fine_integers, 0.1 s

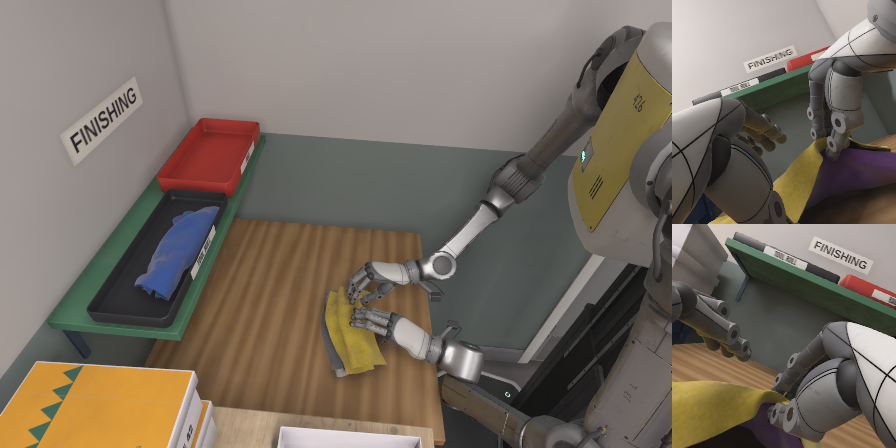R 486 37 78, 53 42 -74, 74 20 64, 2, tips 17 41 134, 24 59 136, 7 60 135, -11 54 132. L 432 92 63, 81 -13 -57, -58 -15 -80, 99, tips 9 7 134, 25 -109 135, 7 -109 135, -12 -109 131. Base. Camera 363 647 885, 22 -71 -66, -94 -33 4
48616,3717,7761,15659,22614,10222,237,1692,4071,13414,2433,5859,13568,685,5996,13489,-1110,5420,13186,43179,9183,6289,-17709,16236,-10585,9935,921,673,13386,2509,-10884,13549,677,-10879,13509,-1156,-10936,13125,0,0,0

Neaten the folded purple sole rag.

48649,3701,7754,15658,22611,10220,0,1792,4762,13205,2361,5427,13421,664,5888,13428,-1110,5387,13176,44348,9223,6313,-17706,16231,-10580,9903,942,580,13390,2503,-10805,13549,673,-10889,13510,-1152,-10945,13124,-8,1,-1
